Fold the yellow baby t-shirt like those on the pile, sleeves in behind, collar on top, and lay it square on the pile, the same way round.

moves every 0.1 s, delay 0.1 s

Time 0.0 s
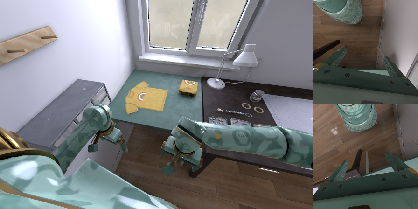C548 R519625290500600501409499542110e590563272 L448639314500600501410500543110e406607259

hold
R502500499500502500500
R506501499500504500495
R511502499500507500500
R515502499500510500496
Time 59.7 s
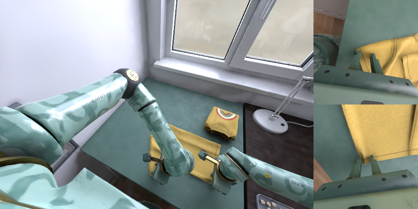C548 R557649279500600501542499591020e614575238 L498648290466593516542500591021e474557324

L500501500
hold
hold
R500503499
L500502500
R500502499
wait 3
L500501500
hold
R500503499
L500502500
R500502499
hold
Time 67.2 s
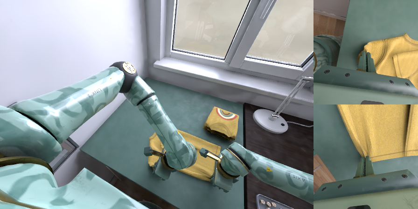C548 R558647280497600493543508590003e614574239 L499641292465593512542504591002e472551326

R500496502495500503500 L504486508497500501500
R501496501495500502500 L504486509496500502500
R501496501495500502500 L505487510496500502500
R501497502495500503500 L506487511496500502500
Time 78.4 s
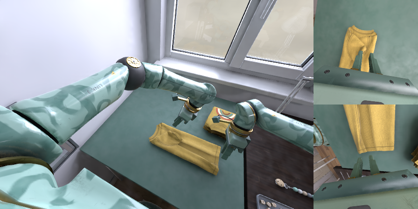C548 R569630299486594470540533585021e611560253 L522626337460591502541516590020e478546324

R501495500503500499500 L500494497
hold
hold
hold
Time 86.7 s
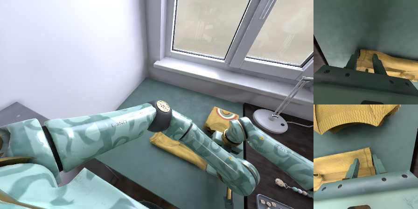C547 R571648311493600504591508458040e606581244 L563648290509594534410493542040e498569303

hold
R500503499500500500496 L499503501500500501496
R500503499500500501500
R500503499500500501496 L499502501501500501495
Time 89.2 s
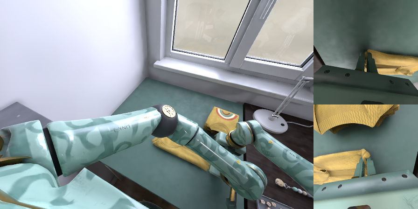C547 R571648310483598508589519459009e608583240 L563648290501593538411484542007e502569299

R500497500499500499500 L499497500e496503503
R499492500499500497500 L499492501499499499500e494504505
R499487500499501497500 L499488501e493500507
R498484500498501497500 L498485501499500498500e494496509
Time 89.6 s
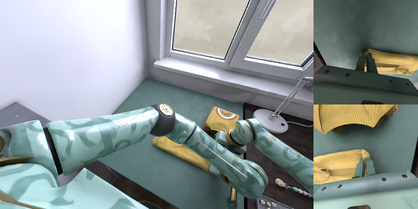C548 R571645310486599507590516458007e608581241 L562645290502593536410485542007e500570300

R498484501498500497500 L498484500499500498500
R498484501498500497500 L499484500499500497500
R499483501498500496500 L499484501498500497500
R498483500498500496500 L498483501498500497500
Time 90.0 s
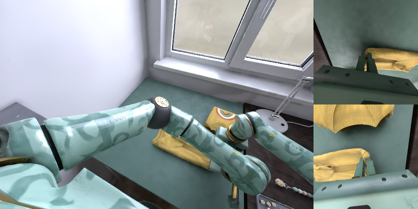C548 R570638311491600504590510458007e609577244 L562638290506594535410490542007e497566305

R498483501498500497500 L498483501498500497500
R498483501498500497500 L499483500499500497500
R498483501498500497500 L498484501499500497500
R498484501498500496500 L498483501498500496500
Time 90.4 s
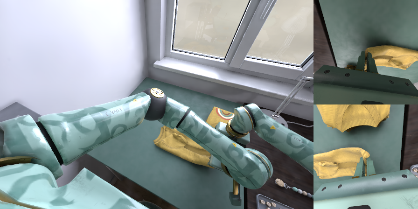C548 R569631311496600501590504457007e609572248 L561631290510594533410495542007e495563309

R497483501498500496500 L497483501498500496500
R496483501498500495500 L497484501498500496500
R497484501498500495500e498481513 L497484501498499495500
R497485501498500496500e498481513 L497485501498499495500
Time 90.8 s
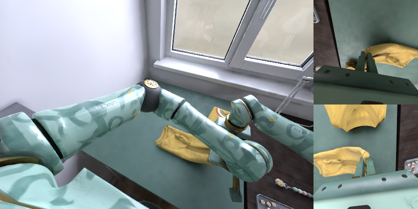C548 R568624311503600499590497457007e608565253 L560624291516594530409503542007e491559314

R497486502498500496500 L496486502498500496500
R497489501498500497500 L497489501498500497500
R498492501498500498500 L498492501499500498500
R498495500 L499496500
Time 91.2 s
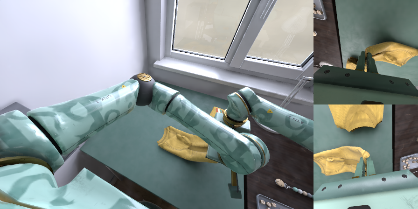C548 R567619312507600496590492457007e607560256 L558619291521594527410508542007e487557317

hold
hold
hold
R504499498500500499500 L504499498499500499500
R509499496500500498500 L508499496499500498500
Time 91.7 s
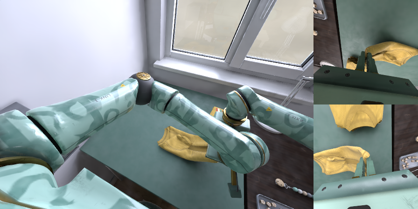C548 R567619312508600496590491458007e607560256 L559619291521594527410508542007e487557317

R514499493499500497500 L514498493499500497500
R518498491499500496500 L518498490499500496500
R520498490499500496500 L520498489499500496500
R520498490499499496500 L521499489498500496500
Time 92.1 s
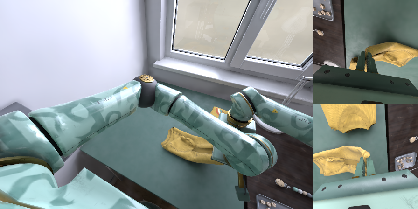C548 R573618309512599495590487458007e611558253 L565618288525593526410513542007e491558314

R521498490498499496500 L521499490498501496500
R521498490498500496500 L521498490498501495500
R520498489498501496500 L521498490498500495500
R520499489498500496500 L521499489498500495500
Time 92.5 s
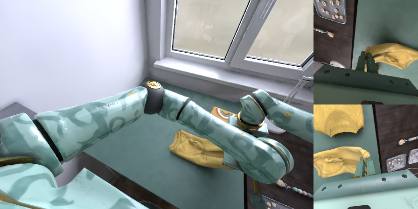C548 R583618305518598492589480458007e615555249 L574618284531592523411520542007e496560309

R520499490498500496500 L520499490498500495500
R520499490498500496500 L520499490498500495500
R516499492498500496500 L516499492
R511499494 L510499494499500498500
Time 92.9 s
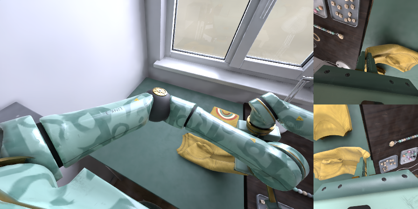C548 R591618301524597490587474459007e618553246 L583618280537591520413526541007e500562304

R505499497499500499500 L505499497
hold
hold
hold
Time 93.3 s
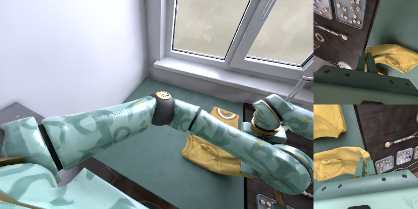C548 R593618300525596489587472459007e618552246 L585617279538591519413528541007e500562303

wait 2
R497497501 L497497501
R494495502 L493495503
R489493504 L489493505
R486492506 L487492505
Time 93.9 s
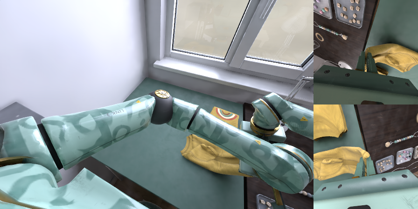C548 R592616300525596489587472459007e617551247 L583616280538590519413528541007e498562306

R485492507 L485493506501500499500
R484494507 L484494507
R483496508e490494514 L483496508
R482497508 L483498508
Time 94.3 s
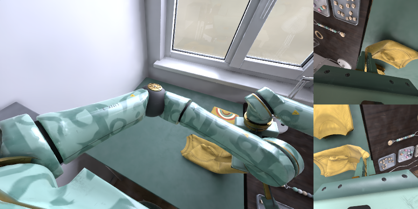C548 R585614303525596488587472459007e613550253 L577613283539590520413528541007e493560312

R482498508 L482499508
R483499508 L482499508
R483500509 L482499507
R482500508 L482500507
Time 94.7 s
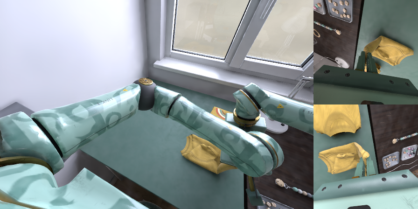C548 R578613307525596488587472459007e608550258 L569613286539590520413528541007e486560317

R483501508 L483501508
R484503508 L483503508
R484505507 L484506507
R484507507 L484508506
